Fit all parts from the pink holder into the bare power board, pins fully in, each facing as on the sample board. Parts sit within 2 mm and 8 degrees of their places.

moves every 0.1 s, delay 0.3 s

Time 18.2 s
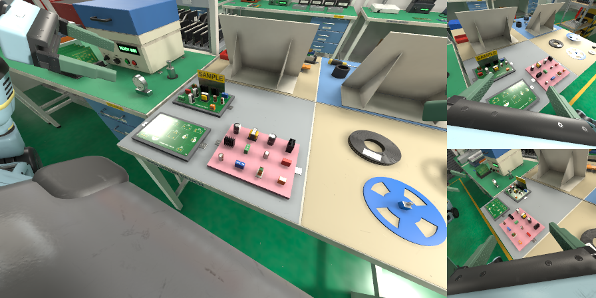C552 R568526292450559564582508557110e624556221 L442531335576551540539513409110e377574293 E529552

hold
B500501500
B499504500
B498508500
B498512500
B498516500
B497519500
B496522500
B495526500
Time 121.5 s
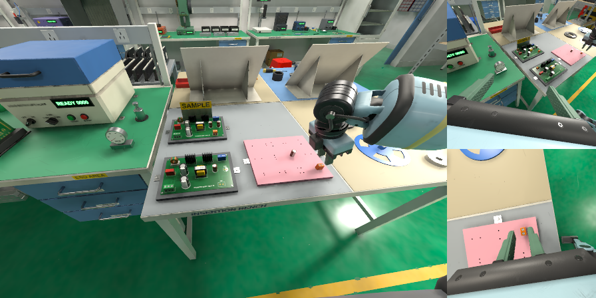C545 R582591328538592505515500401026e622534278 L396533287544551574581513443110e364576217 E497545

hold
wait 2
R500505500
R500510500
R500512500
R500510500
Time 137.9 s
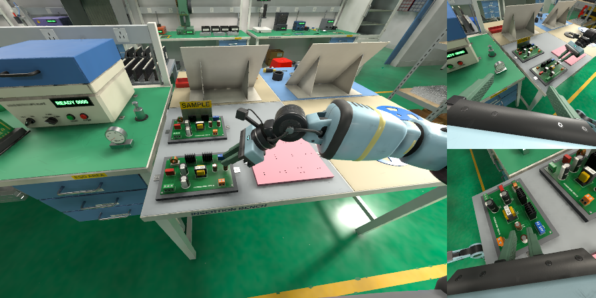C545 R501584325431572508513501599022e609543288 L396533287544551574581513443110e364576217 E497545

R523469494
R518478496
R512486497
R505492499
hold
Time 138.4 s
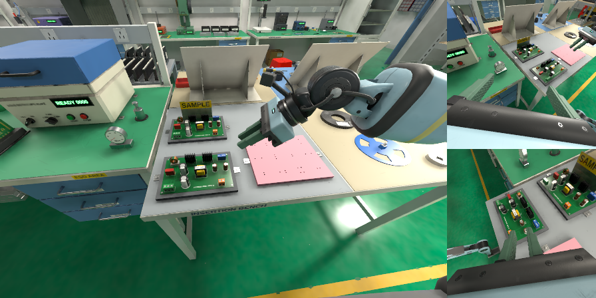C545 R512566323431572509513500599022e617536283 L396533287544551574581513443110e363576217 E497545

R500500500
hold
hold
hold
hold
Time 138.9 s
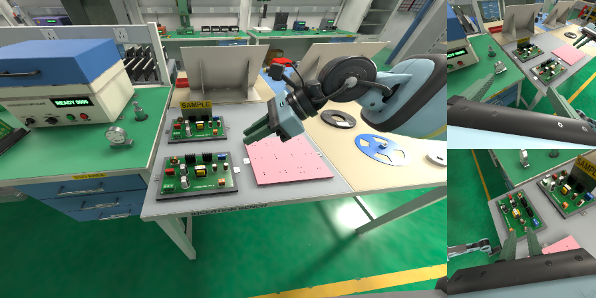C545 R514563322431572509513500599022e619535281 L396533287544551574581513443110e363576217 E497545

hold
hold
hold
hold
hold
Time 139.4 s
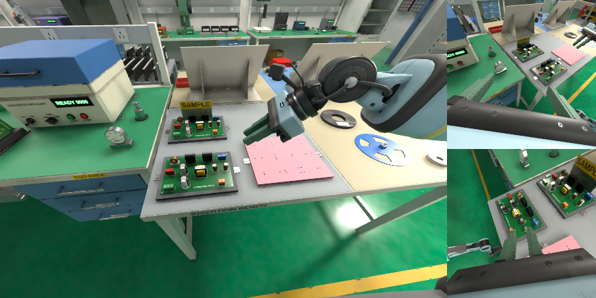C545 R514563322431572509513500599022e619535281 L396533287544551574581513443110e363576217 E497545

done
